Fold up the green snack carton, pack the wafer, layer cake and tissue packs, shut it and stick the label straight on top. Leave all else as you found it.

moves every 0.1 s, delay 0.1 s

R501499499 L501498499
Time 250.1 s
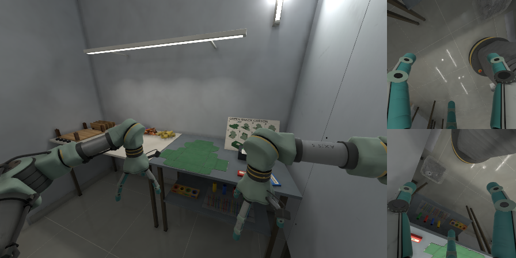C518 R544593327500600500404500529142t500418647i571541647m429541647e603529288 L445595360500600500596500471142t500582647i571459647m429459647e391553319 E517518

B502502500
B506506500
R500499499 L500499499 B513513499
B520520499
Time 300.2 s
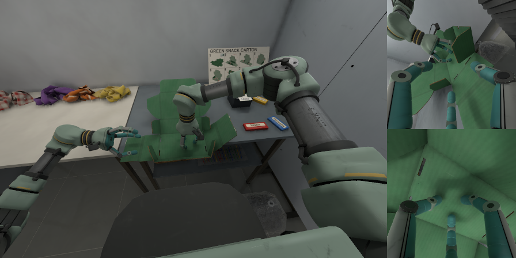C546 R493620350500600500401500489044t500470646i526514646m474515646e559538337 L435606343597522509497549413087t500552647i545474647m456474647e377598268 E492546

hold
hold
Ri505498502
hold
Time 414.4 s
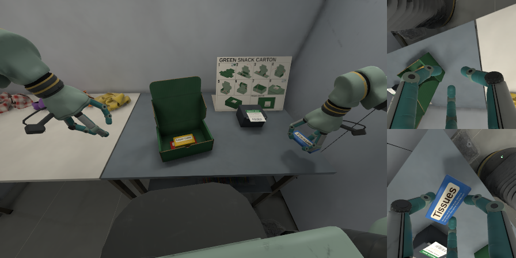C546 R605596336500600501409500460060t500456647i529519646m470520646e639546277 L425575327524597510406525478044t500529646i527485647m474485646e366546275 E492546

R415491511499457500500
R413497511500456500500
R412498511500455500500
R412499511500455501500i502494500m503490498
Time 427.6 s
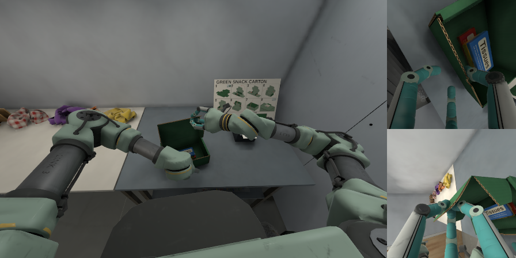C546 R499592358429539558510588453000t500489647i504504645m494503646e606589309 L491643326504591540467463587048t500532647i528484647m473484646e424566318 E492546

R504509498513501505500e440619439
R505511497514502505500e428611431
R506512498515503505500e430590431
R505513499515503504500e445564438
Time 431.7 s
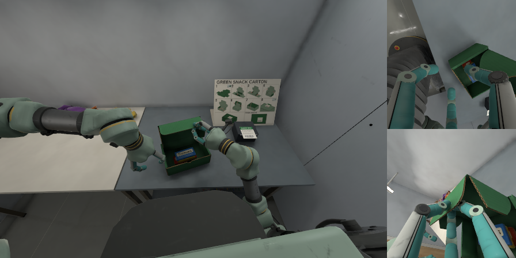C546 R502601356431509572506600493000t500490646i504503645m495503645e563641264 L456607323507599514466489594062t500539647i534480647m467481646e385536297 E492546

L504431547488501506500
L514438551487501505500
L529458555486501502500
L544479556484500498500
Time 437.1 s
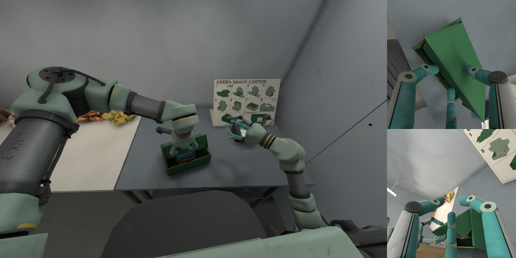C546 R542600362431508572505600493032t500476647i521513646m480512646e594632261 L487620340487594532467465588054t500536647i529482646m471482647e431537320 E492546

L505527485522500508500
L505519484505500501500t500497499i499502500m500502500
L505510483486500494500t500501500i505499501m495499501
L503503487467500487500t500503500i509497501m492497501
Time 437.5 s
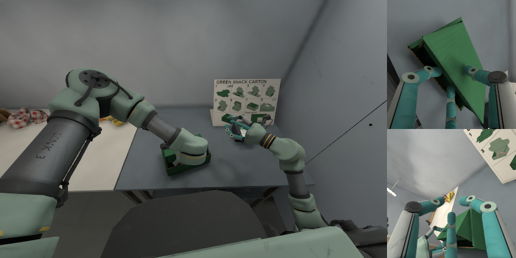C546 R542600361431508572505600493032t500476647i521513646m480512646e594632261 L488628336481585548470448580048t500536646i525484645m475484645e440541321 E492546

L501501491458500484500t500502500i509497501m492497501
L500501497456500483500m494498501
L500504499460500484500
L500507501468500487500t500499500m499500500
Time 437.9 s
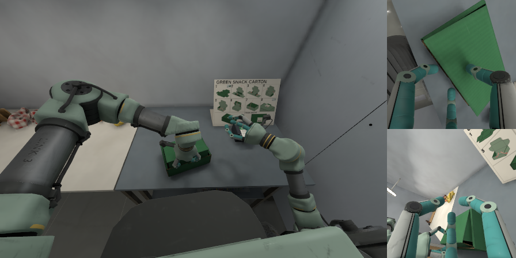C546 R542600361431509572505600493032t500476647i521513646m480512646e594632260 L490629332495599509465489593063t500540646i534481646m466481646e426549320 E492546

L500510501478500490500
L500510501487500494500t500498500
L499509500
L499506499
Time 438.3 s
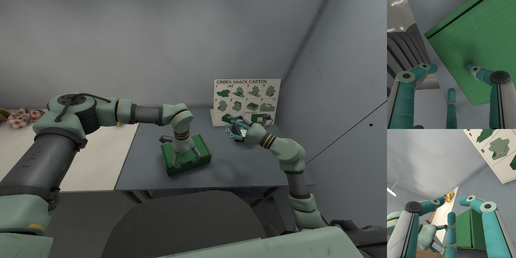C546 R542600361431509572505600493032t500476647i521513646m480512646e594632260 L490632332505599485465516592062t500539646i534481646m466481646e423555319 E492546

L499501499
L497490497
L494478496t500500501
L492468496
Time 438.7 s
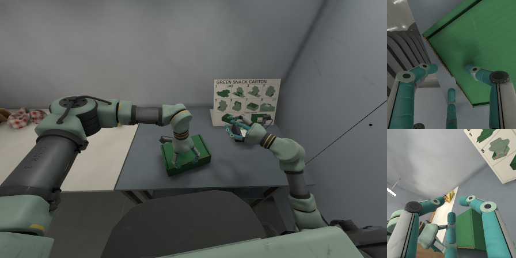C546 R542600361431509572505600493032t500476647i521513646m480512646e594632260 L490632332506599484465517592062t500538646i534481646m466481646e422554319 E492546

L492466496
L494475497
L497485498
Lt500501499
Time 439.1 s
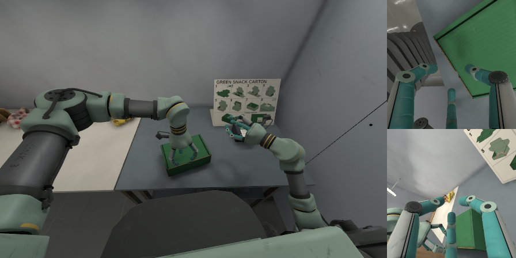C546 R542600361431508572505600493032t500476647i521513646m480512646e594632260 L488623331506599484465517592062t500538647i534481646m466481646e420548318 E492546

L499497499
hold
hold
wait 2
R511509496501501500500t500501499i499499500
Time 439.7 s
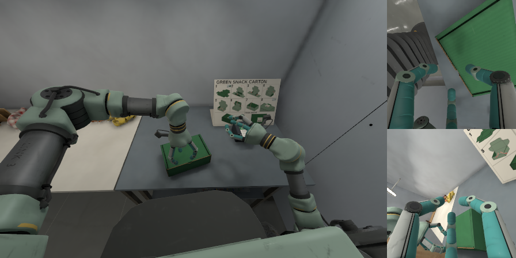C546 R542600361431508572505600493032t500476647i521513646m480512646e594632260 L488622331506599484465517592062t500539646i534481646m466481646e420548318 E492546

R524520494501501501500
R540534491502502502500t500501500
R550542488503503502500
R556548487503504502500e500502463
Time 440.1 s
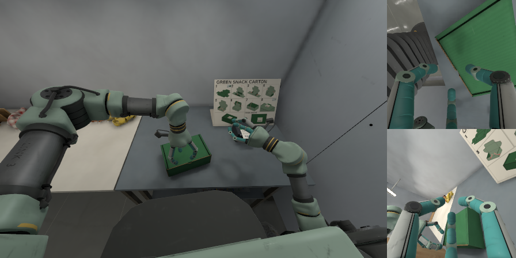C546 R550606360431507572504600494031t500477646i520512646m480512646e597632252 L488622331506599484465517592062t500539646i534481646m466481646e420548318 E492546

R558550486504504502500
R559551487504504502500
R559550490504504502500
R558547500
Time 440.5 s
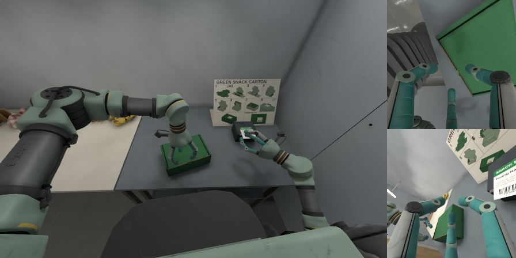C546 R568622356434503575502600498030t500477647i520512646m480512646e596632243 L488622331506599484465517592062t500539646i534481646m466481646e420548318 E492546

R555543510502503501500
R546534517
R536526518
R522515513
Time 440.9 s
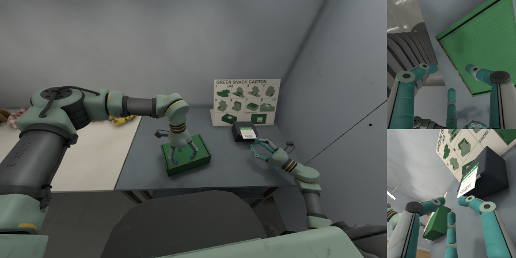C546 R585636359436500577500600500030t500477647i520512646m480512646e598631249 L488622331506599484465517592062t500539646i534481646m466481646e419548318 E492546

hold
R503501502
R500499500500500500500
hold
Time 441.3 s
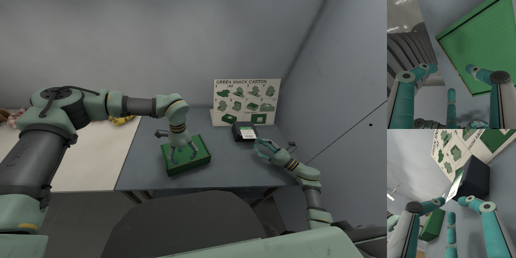C546 R589639362436500577500600500030t500477647i520512646m480512646e599630251 L487622331506599484465517592062t500539646i534481646m466481646e419548318 E492546

hold
hold
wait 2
R494499505t500504500i497498500m504498500
R489500512
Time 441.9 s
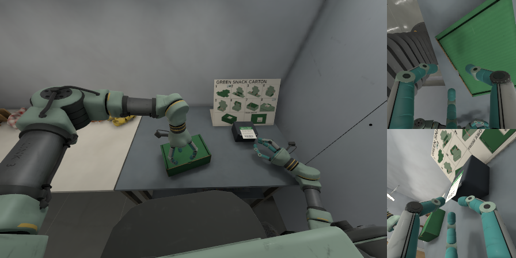C546 R589639362436500577500600500030t500477647i520512646m480512646e599630252 L487622331506599484465517592062t500539646i534481646m466481646e419548318 E492546

R484501518i497498500m504498500
R482501521t500503499i497498499m503498499
R483501520t500501500i499499500m501499500
R485500518t500503499i497499499m503498499e489503519
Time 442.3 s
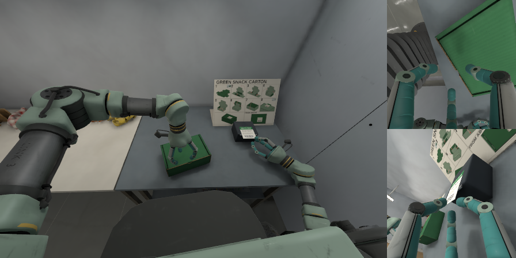C546 R585640368436500577500600500021t500482646i516509646m484510646e597631257 L487622331506599484465517592062t500539646i534481646m466481646e419548318 E492546

R490499512t500499501i500500501m500500501
hold
R497498501
Rt500504500i497498500m504498500
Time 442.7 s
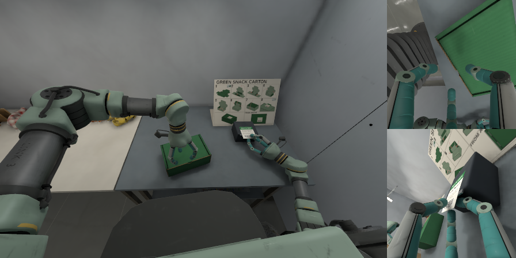C546 R582640372436500577500600500021t500482647i516509647m484509647e595632260 L488622331506599484465517592062t500539646i534481646m466481646e419548318 E492546

Rt500506500i495497500m505497500
Rt500506500m505497500
Rt500506500i495497500m505497500
Rt500506500i495497500m505497500
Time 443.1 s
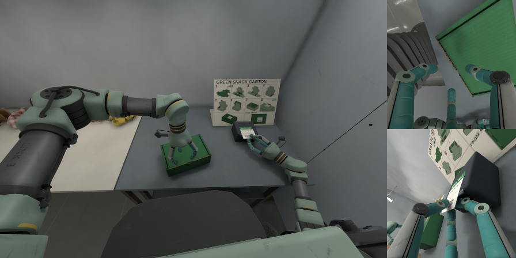C546 R581640372436500577500600500010t500488647i512507647m489507647e595632260 L488622331506599484465517592062t500539646i534481646m466481646e419548318 E492546

Rt500501500i495497500m505497500
R499499499t500500499i495497500m506497499
Rt500502498m503498499
Rt500507497i495498497m505497497
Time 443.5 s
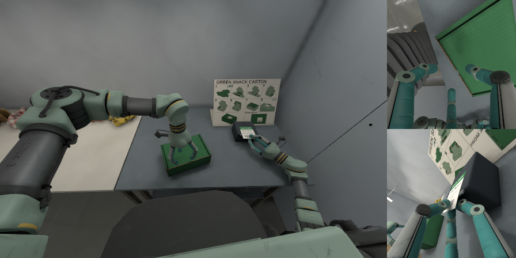C546 R581640372436500577500600500002t500489647i507503648m494503647e595632260 L488622331506599484465517592062t500539646i534481646m466481646e419548318 E492546

Rt500511496i492496494m509495494
Rt500512495i489495492m511494492
Ri490495493
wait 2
R500491500495500500500 Lt500492500i493504500m507504500
R499482501491500500500 Lt500489500i490506500m510505500
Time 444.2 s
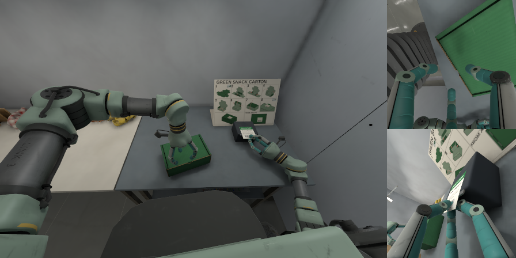C546 R581639372436500577500600500000t500491647i506503646m494503646e595632260 L488622331506599484465517592060t500538646i533481647m467481646e420548318 E492546

R499473503487500499500 Lt500489500i490506500m510505500
R499468504486500499500 Lt500489500i490506500m510506500
R499466505485500499500 Lt500498500i497501499m503502499
R499466503486500500500 Lt500492497i488506495m511507495
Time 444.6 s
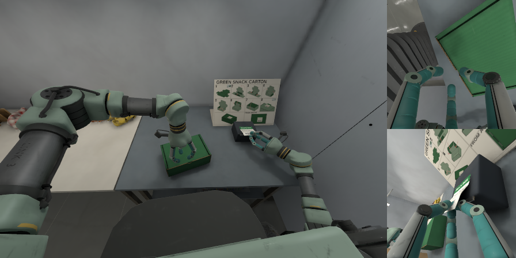C546 R581632373436512576501599485000t500492647i506504646m494504646e602627259 L488622331506599484465517592034t500525646i522488646m479488646e419548318 E492546

R499465502487500500500 Lt500496500i496502500m504502500
R497467500488500500500e522481508 L499498499t500497501m501501502
R485473495492498500500 L499498505501500500500t500499502m499499503
R468481489495496500500 L499497511503500501500t500494498i493504497m507504497
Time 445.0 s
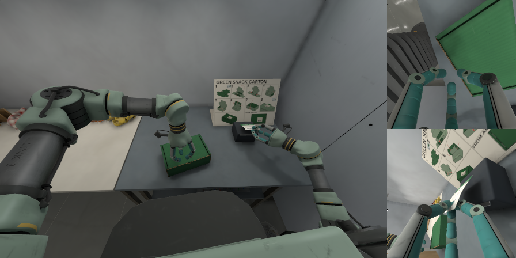C546 R580622374436522574501596472000t500492647i506504646m494504646e610621261 L487622332506599484465517592026t500521647i518490646m482490647e419548318 E492546

R450488482498494500500 L499496519505500501500t500499500i500501500m501500500
R437490478499493500500 L499496524506500502500i501500501
R429490475500492500500e485512497 L499495529507500502500i503498502
R426491474500491500500e482514499 L499495532508500503500
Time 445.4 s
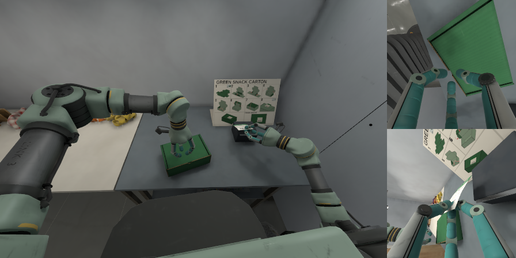C546 R564619368432524569503595470000t500492647i506504646m494504646e608623259 L487622339504599489465512593023t500519646i517491646m483490646e422546318 E492546

R425494473501490500500 L499494535508500503500
R425496473501490500500 L500494536508500503500
R425499473500490500500 L500494536508499503500
R425501474500491500500 L500494536509499503500
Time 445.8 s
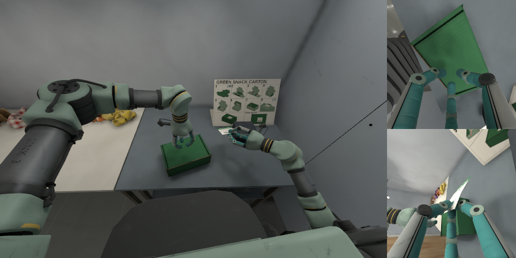C546 R541618360425523562506596471000t500492647i506504646m494504646e602628259 L487620350501600497465503594023t500520646i517490647m483490646e427544319 E492546

R425502474500491500500e468518507 L499494535509499503500
R425503474500491500500 L499494534509500503500
R426503474500491500500 L499495531508500503500
R429503475500491500500 L499495527507500502500
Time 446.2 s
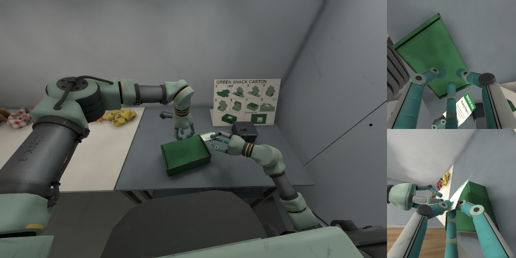C546 R518620352420524555509595472000t500492647i506504646m494504646e592633261 L487619361497600506464494593023t500520646i517490647m483490646e431543320 E492546

R438502478500492500500 L500495522506500502500
R450502481500494500500 L499496517
R467501487500496500500 L499497511503500501500
hold
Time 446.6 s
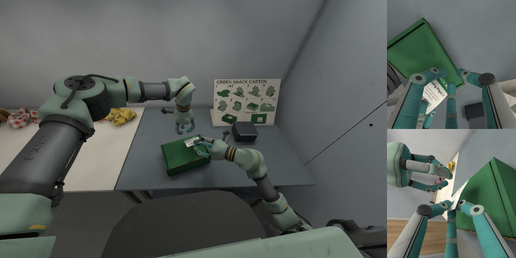C546 R501621346416523549511596472000t500492647i506504646m494504646e583636262 L487618368496599511464488593023t500520646i517490647m483490646e435543321 E492546

hold
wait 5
R500499500 L499498498
hold
hold
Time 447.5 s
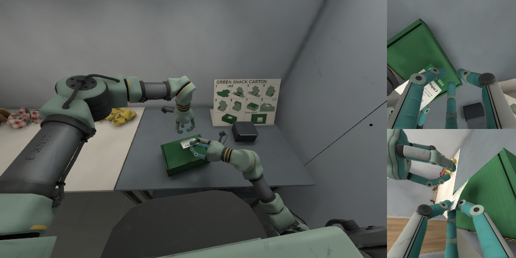C546 R499621345415523548511595472000t500492647i506504646m494504646e582637263 L487618369495599512464488593023t500520646i517490647m483490646e435543321 E492546

hold
hold
R498503499500500501500 L500506495t500503500i503498500m497499500
R498508499 L501513492
R497512499499500502500 L502521488
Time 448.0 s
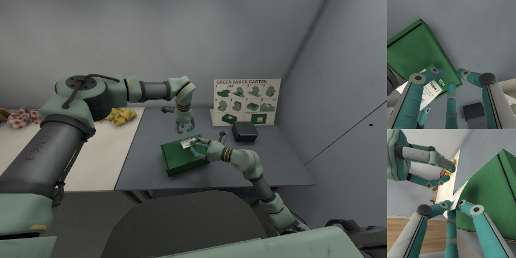C546 R499622346415523548510596472000t500492647i506504646m494504646e582637262 L488619368495599511464488593028t500522646i519489647m481489646e435543321 E492546

R497514499499501502500 L503524487500501500500t500501500m499499500
R497514499499501502500 L503523487
R498512499500501502500 L503520488
R498508499 L502512492
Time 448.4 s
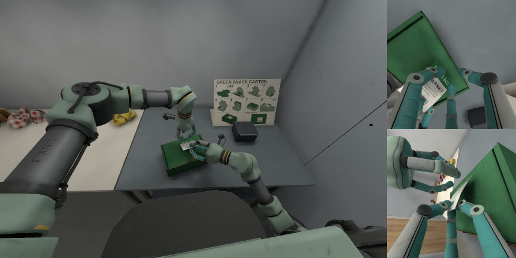C546 R498626346415522548508595471000t500492647i506504646m494504646e581638259 L489627364495599511465488593030t500523646i520488647m480489647e435548321 E492546

R499504499500500501500
hold
hold
hold
